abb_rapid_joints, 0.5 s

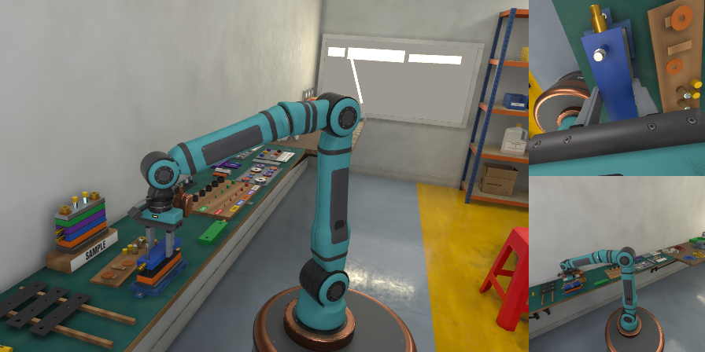R joints -23 -1 109 1 71 135, 591 227 883, 1 3 -100, 92 -39 0, 44. Base. Camera 435 1218 1442, -11 -94 -32, -99 9 6
MoveAbsJ [-22.7,-1.1,109.1,1.3,70.6,135.3], vmax, fine, tool0;
g_MoveTo 43.7;
Set_base [0.0,0.0,0.0];

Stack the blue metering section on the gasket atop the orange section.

MoveAbsJ [-22.7,-0.5,111.2,1.3,67.9,135.2], vmax, fine, tool0;
g_MoveTo 33.6;
Set_base [-0.1,-0.1,0.0];
